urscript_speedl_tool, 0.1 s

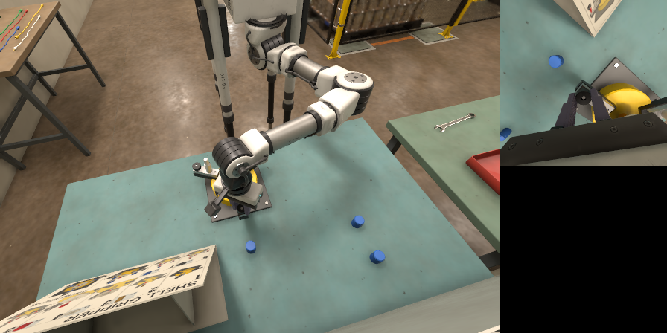R -53 572 278, 0 100 0, -91 0 41, 27. Base. Camera 679, -4 81 59, 100 5 0

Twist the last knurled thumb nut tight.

speedl(in_tool([0.000, 0.000, 0.000, 0.03, -0.02, 0.26]), a=5)
rq_move(158)
set_base([0.000, 0.000, 0.00])
